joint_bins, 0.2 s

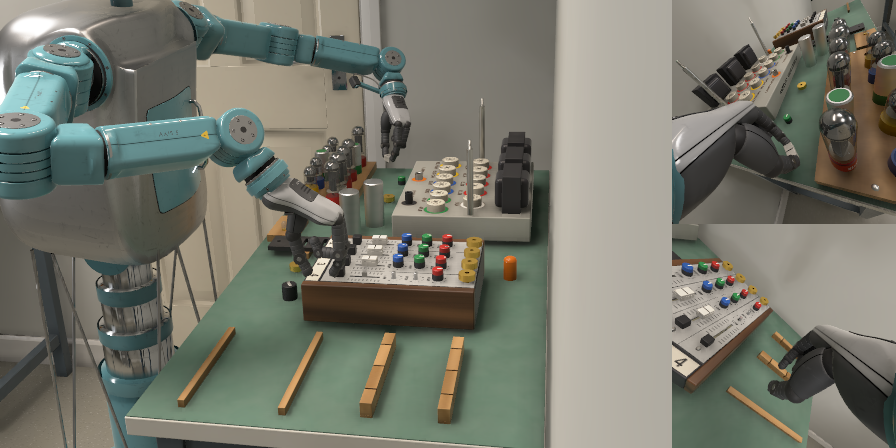R joints 79 75 -81 121 52 -61 55, 484 -332 133, 0 0 -100, 100 -1 0, 12, tips 15 28 124, 15 66 125, 6 44 75. L joints 58 67 -62 48 125 -79 -77, 436 516 45, -20 -16 -97, -64 77 1, 9, tips 15 -30 124, 15 -63 125, 7 -44 64. Torso joints 306. Base. Camera 796 -1454 643, -23 91 -36, 97 22 -6

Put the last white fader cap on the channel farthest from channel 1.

128 128 128 128 128 128 128 32 128 128 128 128 128 128 128 128 128 139 140 130 146 125 121 144 0 128 128 128 128 128 128 128 127 128 128 128 128 128
